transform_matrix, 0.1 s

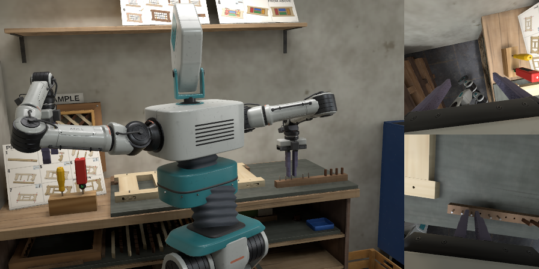R 96 -587 76, -1 0 -100, -43 -90 0, 18. L 330 419 306, 0 0 -100, 88 -47 0, 128. Base. Camera -1072 835 620, 78 -60 -19, -62 -79 -4
right matrix: 0.904 -0.428 -0.006 0.096 -0.428 -0.904 0.002 -0.587 -0.006 0.001 -1.000 0.076; gripper: 0.018
left matrix: 0.473 0.881 0.003 0.330 0.881 -0.473 -0.002 0.419 0.000 0.004 -1.000 0.306; gripper: 0.128
base: 0.000 0.000 0.000

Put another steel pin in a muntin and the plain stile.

right matrix: 0.904 -0.428 -0.004 0.095 -0.428 -0.904 0.000 -0.587 -0.004 0.001 -1.000 0.076; gripper: 0.000
left matrix: 0.473 0.881 0.003 0.330 0.881 -0.473 -0.002 0.419 0.000 0.003 -1.000 0.306
